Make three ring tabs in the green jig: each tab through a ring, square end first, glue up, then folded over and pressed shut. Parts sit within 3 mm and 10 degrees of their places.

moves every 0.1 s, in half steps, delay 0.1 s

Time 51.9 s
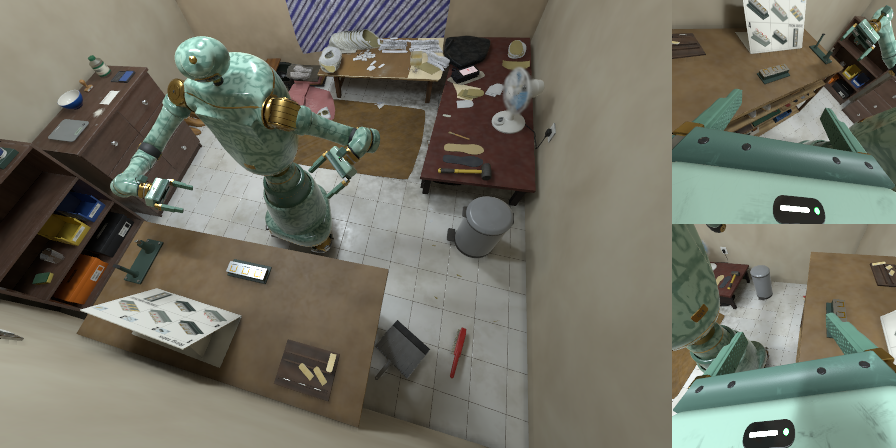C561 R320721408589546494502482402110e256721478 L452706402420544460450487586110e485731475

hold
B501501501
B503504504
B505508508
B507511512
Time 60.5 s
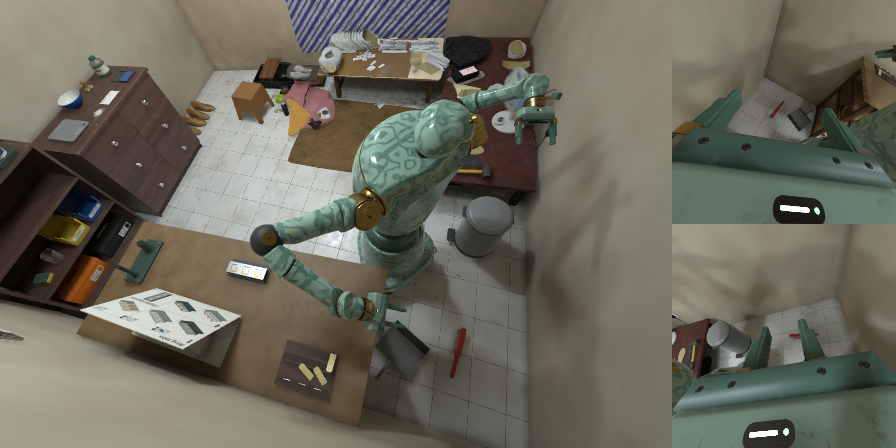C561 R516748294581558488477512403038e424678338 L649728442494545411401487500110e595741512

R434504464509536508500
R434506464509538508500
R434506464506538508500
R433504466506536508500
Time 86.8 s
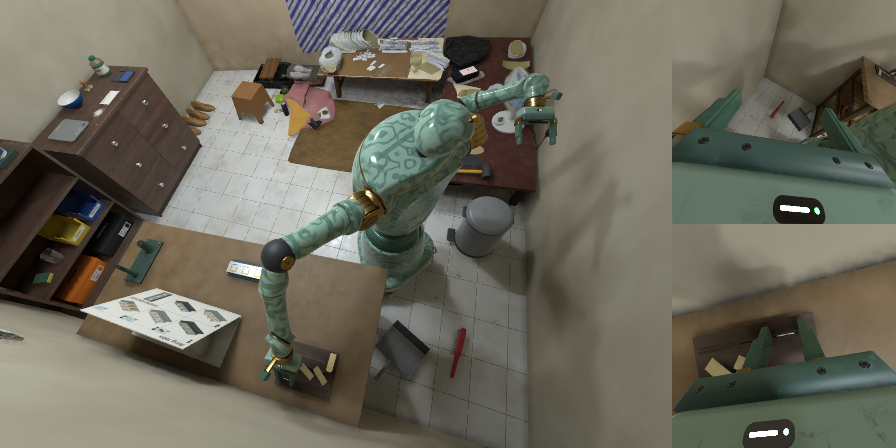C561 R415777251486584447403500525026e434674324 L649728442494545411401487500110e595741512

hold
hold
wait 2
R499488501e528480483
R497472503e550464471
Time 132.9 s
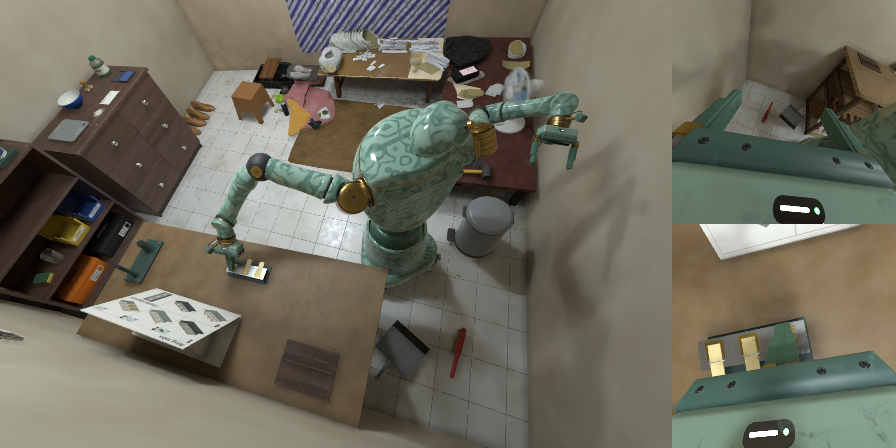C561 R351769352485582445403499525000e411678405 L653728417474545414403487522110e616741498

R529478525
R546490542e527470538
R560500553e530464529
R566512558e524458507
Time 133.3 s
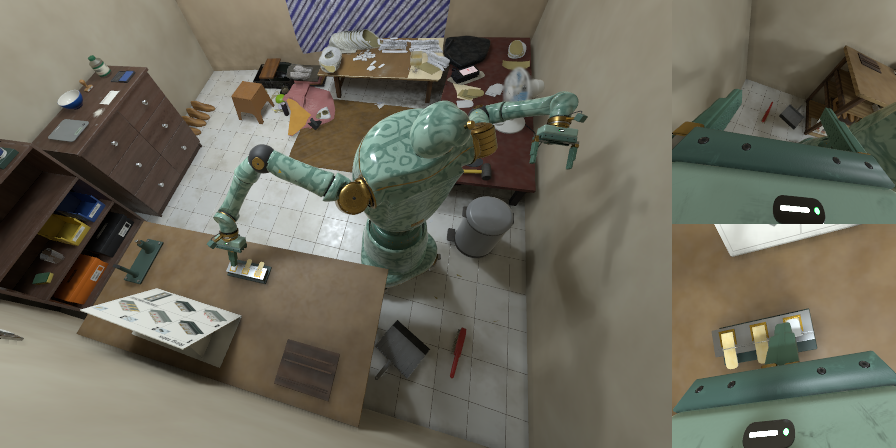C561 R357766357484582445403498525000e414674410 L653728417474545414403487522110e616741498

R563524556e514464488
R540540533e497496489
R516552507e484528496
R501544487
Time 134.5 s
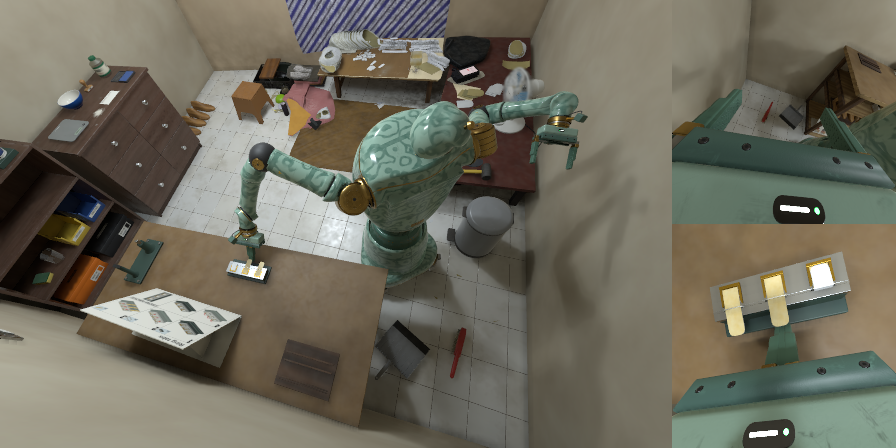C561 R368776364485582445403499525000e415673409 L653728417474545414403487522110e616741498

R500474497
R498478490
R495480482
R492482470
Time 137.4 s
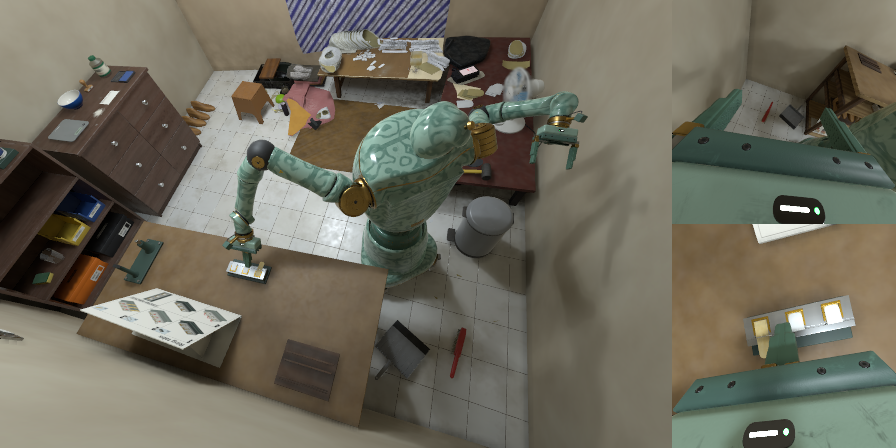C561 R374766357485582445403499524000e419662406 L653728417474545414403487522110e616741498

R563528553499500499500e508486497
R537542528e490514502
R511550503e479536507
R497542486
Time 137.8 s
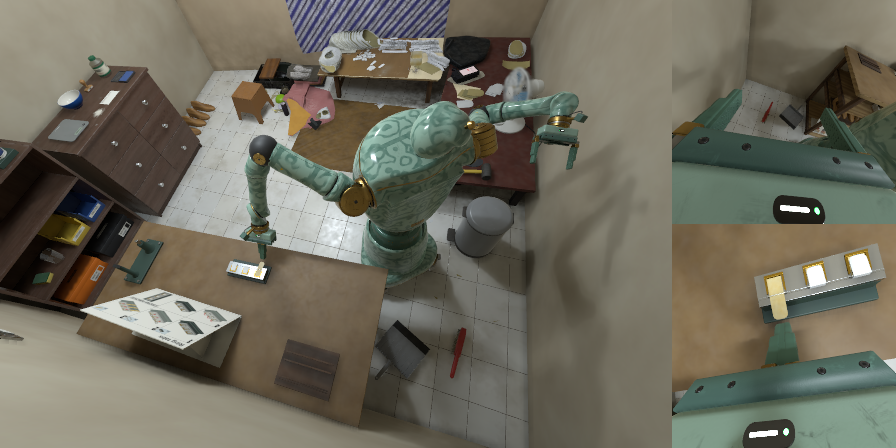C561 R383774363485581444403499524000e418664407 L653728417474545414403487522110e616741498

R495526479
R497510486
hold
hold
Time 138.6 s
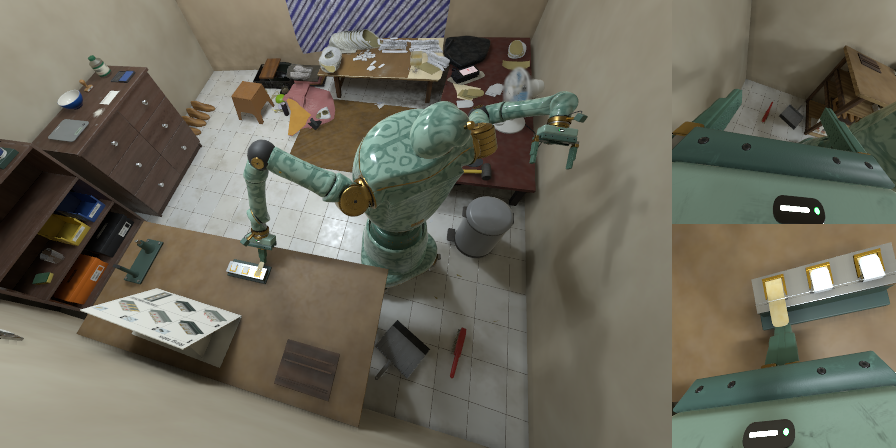C561 R382775360486582445403499524000e417665405 L653728417474545414403487522110e616741498

R496476490
R494480480
R494484472
R491486463
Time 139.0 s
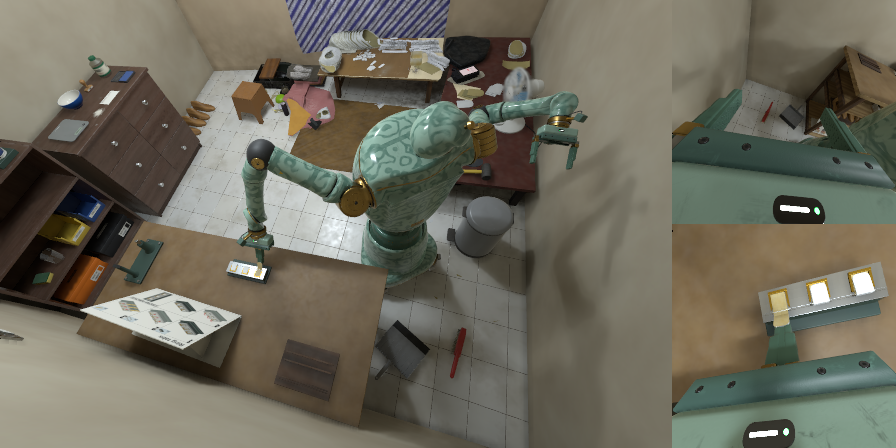C561 R381770357486582445403499524000e419661401 L653728417474545414403487522110e616741498

R488490455
R488496452
R490500462
R493502476
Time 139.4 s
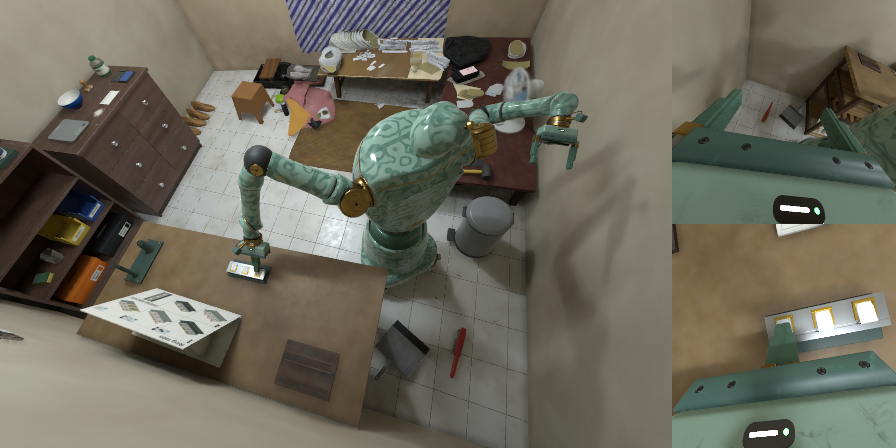C561 R379769347486582445403500524000e417660394 L653728417474545414403487522110e616741498

R497504489
R498506493
R499508496
R499506499
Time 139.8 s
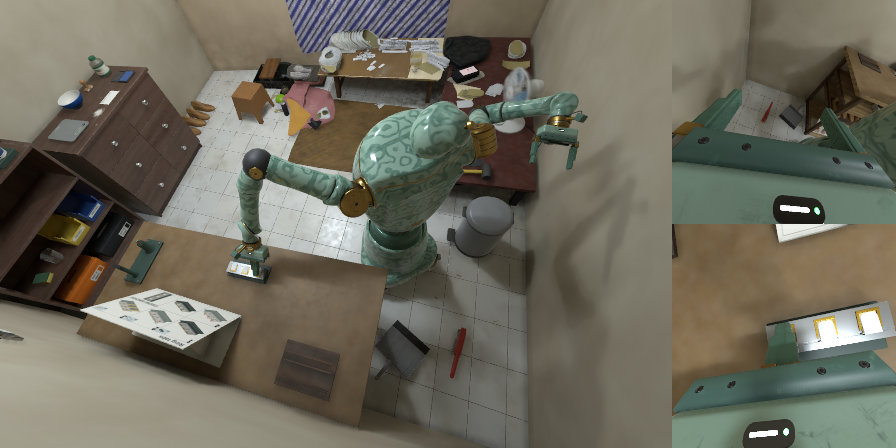C561 R378770345486582445403499524000e416662393 L653728417474545414403487522110e616741498

R500506500
R500504500
R500504500
hold
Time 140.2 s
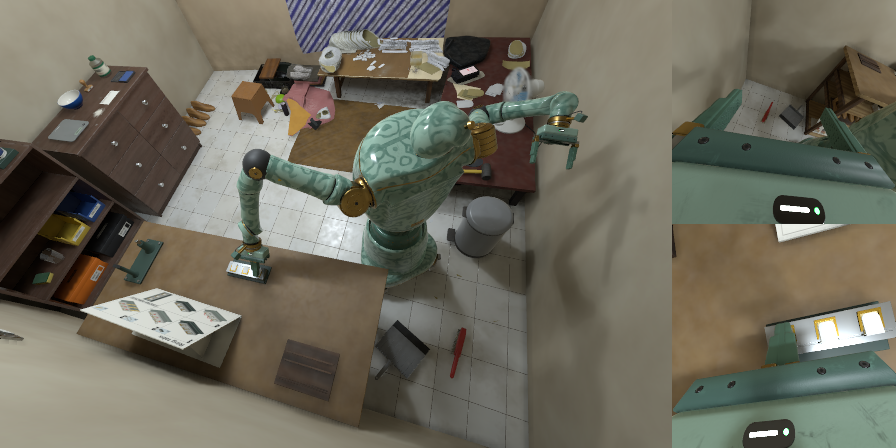C561 R378771345486582445403499524000e416663394 L653728417474545414403487522110e616741498

hold
R500492497
R499480499e510480484
R497464506e518468481
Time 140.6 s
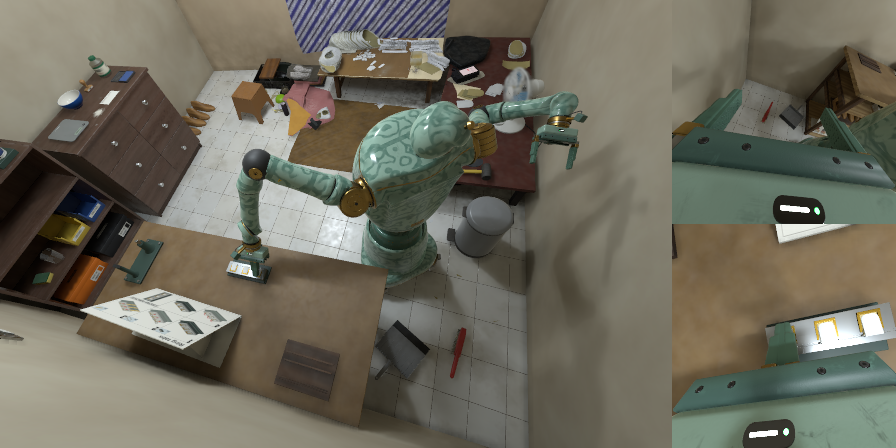C561 R378769345486582445403499524000e417661392 L653728417474545414403487522110e616741498

R496454518501500501500e527460481
R489452537507500498500e531458471
R482454550511500497500e529464464
R481462551510500496500e522474469
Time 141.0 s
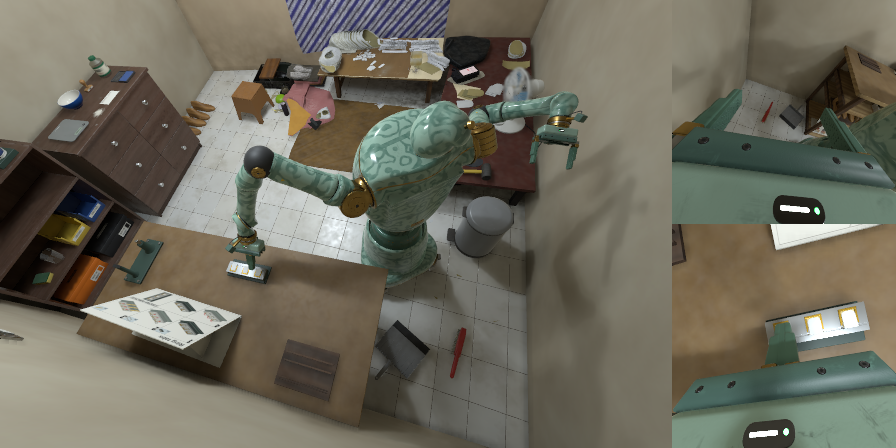C561 R376760350486584448403499524000e421654388 L653728417474545414403487522110e616741498

R486472540508500497500
R492484523
hold
hold
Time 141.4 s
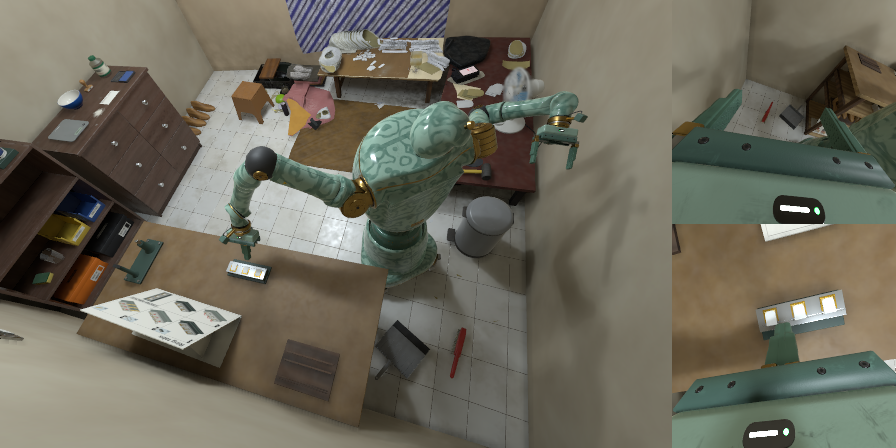C561 R374755357487587452403499524000e425650384 L653728417474545414403487522110e616741498

hold
R500500500500500500540
R500500500500500500540
R500500500500500500540
R500498500500500500540
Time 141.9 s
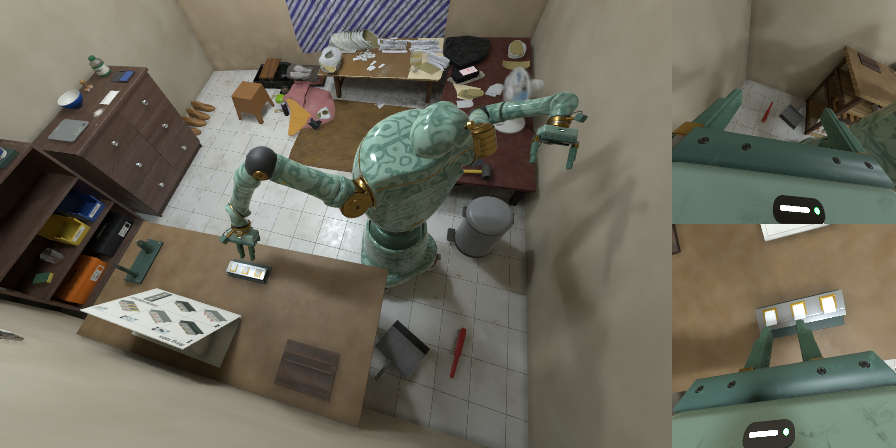C561 R374755357487587452403499524043e425650384 L653728417474545414403487522110e616741498

R500498500500500500537
hold
hold
hold
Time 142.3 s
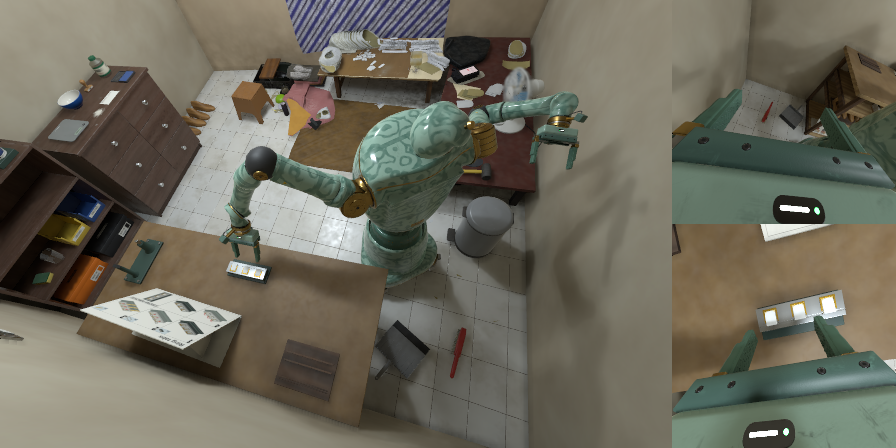C561 R374755357487587452403499524080e425650384 L653728417474545414403487522110e616741498

hold
hold
hold
hold
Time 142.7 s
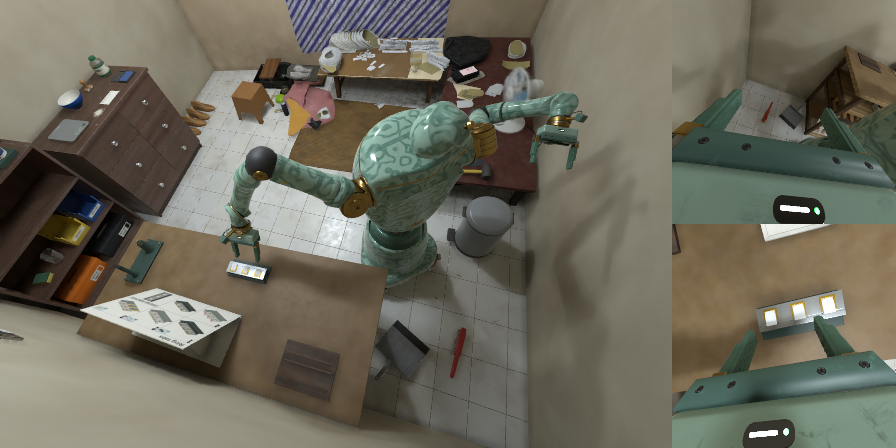C561 R374755357487587452403499524080e425650384 L653728417474545414403487522110e616741498

hold
hold
hold
hold
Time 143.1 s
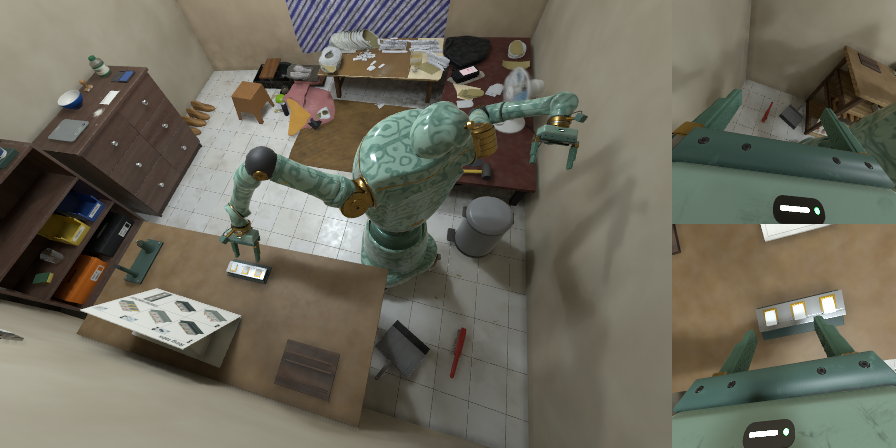C561 R374755357487587452403499524080e425650384 L653728417474545414403487522110e616741498

done
